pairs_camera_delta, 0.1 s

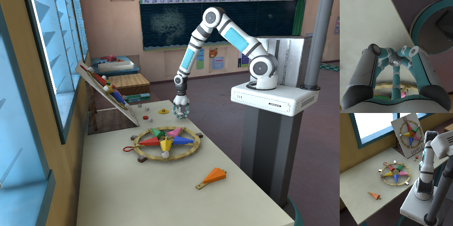R 81 20 1495, 5 93 37, 35 33 -87, 24, tips 0 -22 146, 17 -6 146, 10 15 146, -12 17 146, -22 -7 146. Base. Camera 610, -5 -93 -37

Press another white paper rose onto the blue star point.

position x=-3 y=-28 z=-18 rotation rx=+0.4 ry=-0.5 rz=+0.6 grip=-15 thumb thumb_x=+0 thumb_y=+11 thumb_z=-5 index index_x=-16 index_y=+6 index_z=-10 middle middle_x=-10 middle_y=-15 middle_z=-10 ring ring_x=+10 ring_y=-14 ring_z=-9 little little_x=+17 little_y=+6 little_z=-9 | base forward=+0 left=+0 turn_left=+0.0
